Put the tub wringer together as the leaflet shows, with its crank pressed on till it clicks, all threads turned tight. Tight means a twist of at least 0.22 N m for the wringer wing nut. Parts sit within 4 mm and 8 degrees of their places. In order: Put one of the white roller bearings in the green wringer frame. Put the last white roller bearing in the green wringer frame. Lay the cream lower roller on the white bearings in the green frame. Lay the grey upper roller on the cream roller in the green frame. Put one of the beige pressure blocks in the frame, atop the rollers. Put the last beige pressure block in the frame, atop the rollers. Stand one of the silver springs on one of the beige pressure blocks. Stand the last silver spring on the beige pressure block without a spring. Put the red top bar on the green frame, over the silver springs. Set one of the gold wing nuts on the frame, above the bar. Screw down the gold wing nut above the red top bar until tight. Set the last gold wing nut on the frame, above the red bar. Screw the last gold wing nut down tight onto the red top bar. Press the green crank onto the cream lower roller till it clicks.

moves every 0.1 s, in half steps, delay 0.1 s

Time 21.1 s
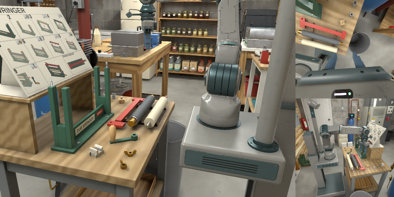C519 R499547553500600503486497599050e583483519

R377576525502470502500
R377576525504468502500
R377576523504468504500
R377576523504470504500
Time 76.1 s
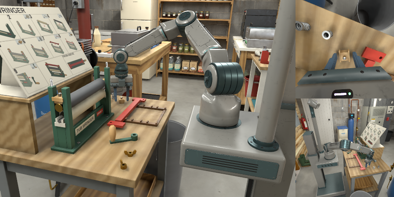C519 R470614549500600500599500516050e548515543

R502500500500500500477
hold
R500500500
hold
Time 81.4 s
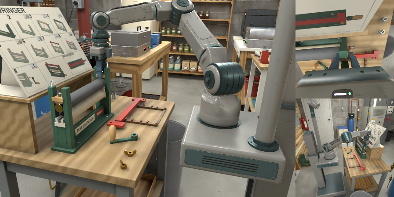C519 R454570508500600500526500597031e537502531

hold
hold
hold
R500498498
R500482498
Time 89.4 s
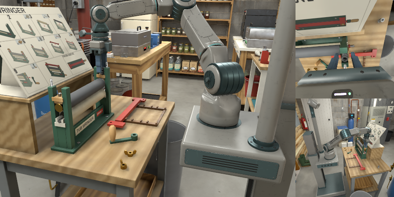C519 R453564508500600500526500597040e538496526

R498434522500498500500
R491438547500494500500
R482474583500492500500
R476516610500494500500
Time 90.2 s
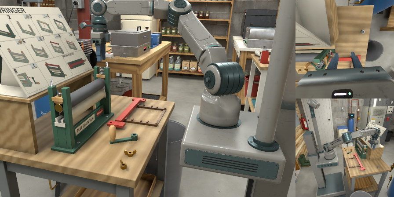C519 R448559538500600500520500598040e535503531

R476570612500494500500
R479584604502494500500
R482602585502494502500
R485612567502492502500
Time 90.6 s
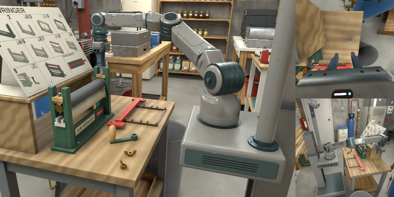C519 R443574560501600499516501599040e528517535

R491614543502492502500
R494604524502494500500
R497582510500496500500
R498558502500496500500
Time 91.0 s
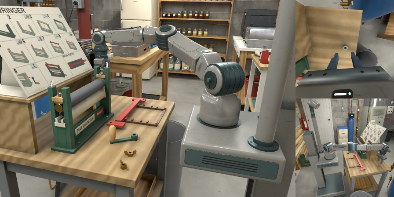C519 R441597569501600499511500599040e523532539

R500530500
hold
hold
hold
R500524500500500502500
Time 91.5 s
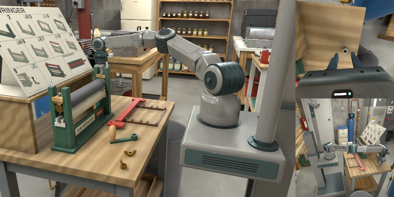C519 R441601569501600500510500600040e524534540

R500548502
R498562502
R498554502e496514498
R500534500e494502496
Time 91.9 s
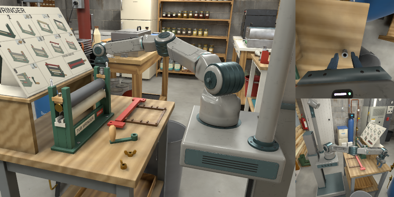C519 R441610569500600500510500600040e524538541

hold
hold
hold
R500500500500500500476
hold
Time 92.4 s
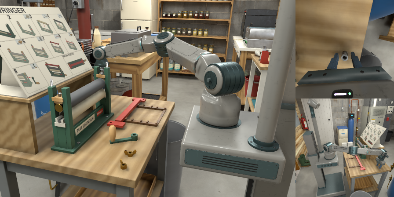C519 R441613569500600500510500600040e523538541

hold
hold
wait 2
R500478498
R502450498
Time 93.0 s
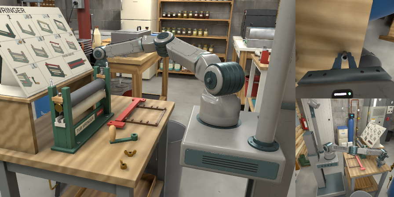C519 R441613569500600500510500600019e523538541

R510418495
R517402489
R530392474
R543392455500500500500
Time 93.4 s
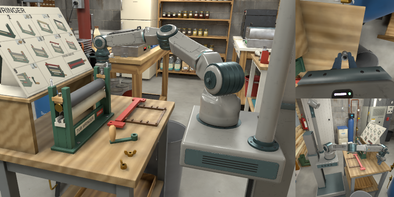C519 R444594566499600500510500600019e528526540

R556398440
R563408429
R567416423
R569420421
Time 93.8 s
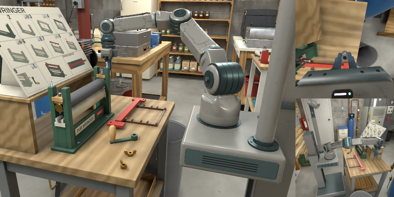C519 R456575553499600501510499600019e543508538

R571422419
R571422419
R569422419
R569422419
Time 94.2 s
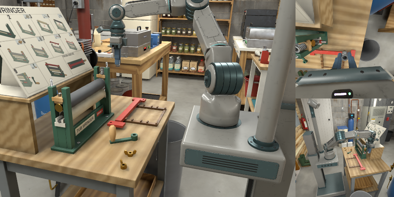C519 R469561539499600501510499600019e554497533

R569422419
R569422421
R561432430
R550444442
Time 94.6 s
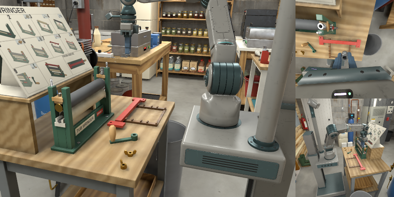C519 R484544521499600501510499600019e572482519

R535458459
R522472472500498500500e523492488
R511486485
hold
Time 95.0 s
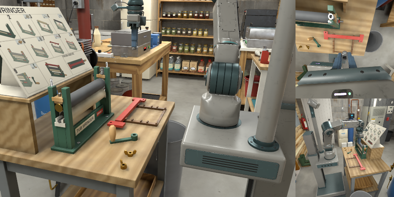C519 R489538515499600501509499600019e577479515

hold
hold
R500498500
R500492498500502500500
R498482496
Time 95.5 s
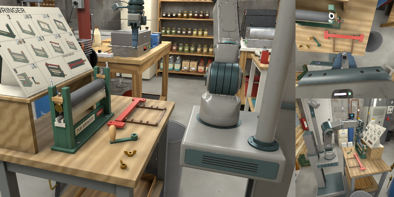C519 R489537514499600500510500600019e577479515

R495470490500504500500
R495458486500506500500e494480470
R495450480500506500500e493474458
R492444474500506500500e491472453
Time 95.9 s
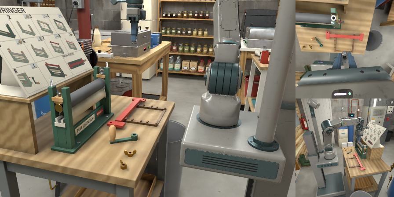C519 R488531513499600500513500599019e576477512

R490442469500508500500e486470447
R490442465500508498500e484468439
R487444459500506500500e481468431
R485448457500504500500e481468423
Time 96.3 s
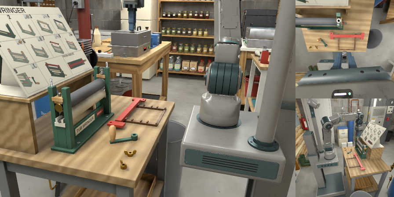C519 R486519506500600501518499598019e574471501

R485454455500504500500e478470417
R485460455500504500500e476472411
R483468459500504500500e473476406
R483472461e471482402
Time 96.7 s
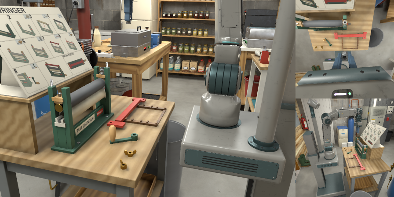C519 R483510497499600501520499598019e570465485

R483478461500502500500e469488404
R483480461e468494416
R479482457
R475486452498502500500
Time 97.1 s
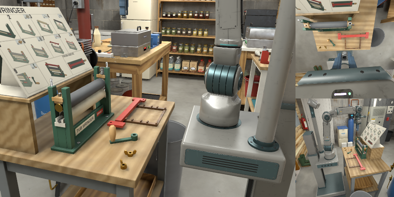C519 R479505489499600501522499598019e564462466

R468486438e469502464
R461492429e466504468
R453500423e460506473
R448512419500500498500e456508475
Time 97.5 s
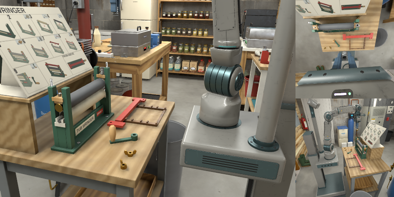C519 R472503476499600500522500597019e557462458

R444522418e454510477
R440532418e452512479
R438544420e451516481
R439554424e449518484
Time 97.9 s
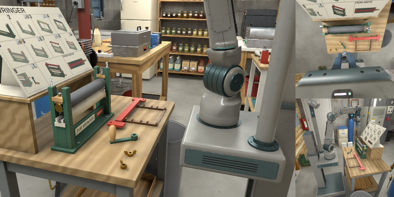C519 R459509458501600501522499597019e545465452

R437564428e447520486
R439570432e445520488
R442578438e445522490
R446580446e445524492
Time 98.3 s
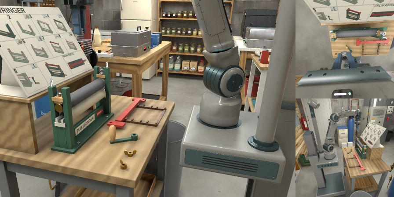C519 R448521446501600501523499597019e536468450

R450580451498502500500e447526494
R455576457498504500500e452526495
R462568467e458524497
R470556474500504502500e466520498
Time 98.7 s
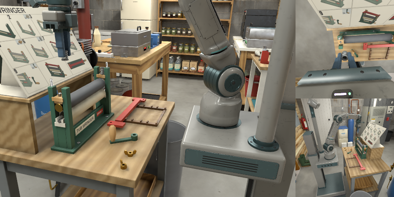C519 R437539435501600500524500597019e523475448

R479542481e476516498
R487528489500502500500e484512499
R494514494
R498506498
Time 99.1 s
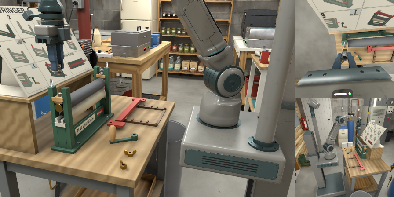C519 R433545433501600500526500597019e520477448

hold
hold
hold
R500522502500502502500
R498544502
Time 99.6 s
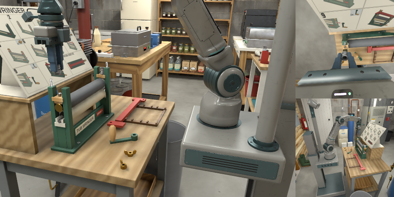C519 R433546433501600500526500597019e519478448

R498552502
R498546502
R500540502
R500536500
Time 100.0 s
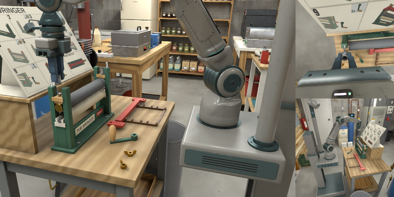C519 R433555433500600500527500596019e518478447

R500532500
R502526500
R500522500
R500520500
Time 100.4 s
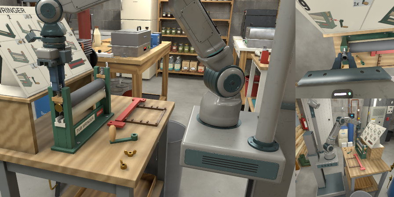C519 R433562433500600500527500596019e517479447

R500512500
hold
hold
R500502500500500500513
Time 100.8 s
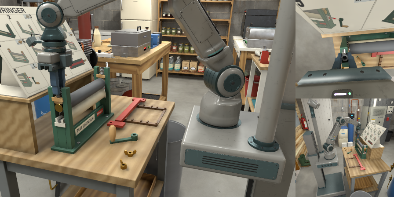C519 R433564433500600500527500596019e516480447

hold
hold
hold
R500496502500500500512
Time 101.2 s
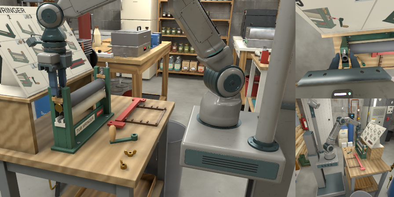C519 R433565433499600500527500596032e516480447

R500474502
R502450504500502498500
R519436521500514494500
R539444543497528490500
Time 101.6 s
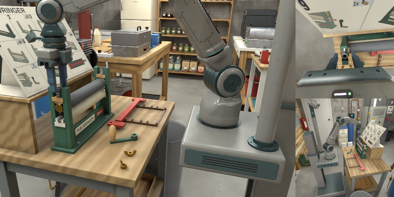C519 R433558433500600500528500596044e518478448

R563468572493544484500
R581496591489556481500
R587514600486562479500
R589516598484564479500
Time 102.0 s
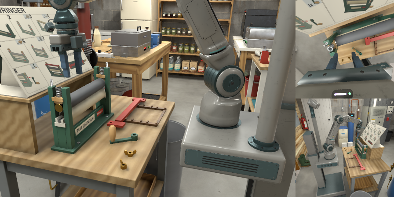C519 R447553448510599493557500582044e527472455

R587514596483566481500
R583514596479568483500
R579516599475572486500
R573520599473574488500
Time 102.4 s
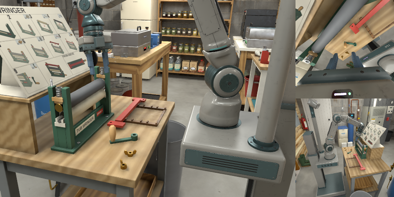C519 R464556468514595473588501547044e536468463

R565526602473568492500
R557534604478558496500
R542546607480552497500
R525564602482548499500
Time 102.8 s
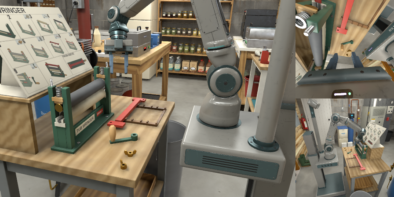C519 R477562488501588453600501502044e538468472

R508588586484542501500
R502608562486534501500
R499614538492520501500
R499608520498508500500
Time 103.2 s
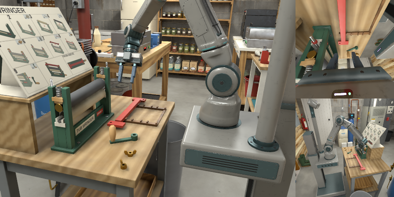C519 R480578503487583445597500477044e529474481

R501584508e452538525
R500560502
R500532500
hold
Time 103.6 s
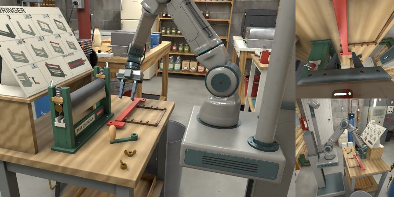C519 R480597506485582445596500473044e518482488

hold
hold
R500520496
R501542492500500502500
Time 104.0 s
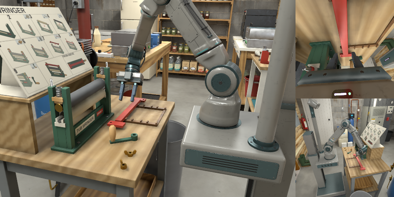C519 R480597506485582445596500473044e518483489

R501556492
R500558498
R500554500
R500546500
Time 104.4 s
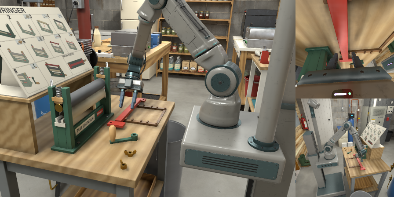C519 R480607505484582445596500473044e514487492

R500526500
hold
hold
R500500500500500500473
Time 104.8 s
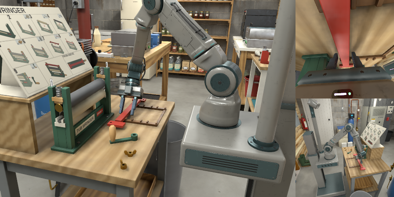C519 R480613505484582445596501473044e511491494

hold
R500500500
hold
hold
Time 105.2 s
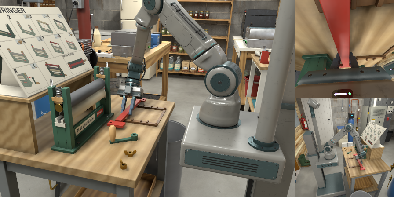C519 R480613505484582445596501473027e511491494

hold
R500470500
R500438500
R500398500
R502374502
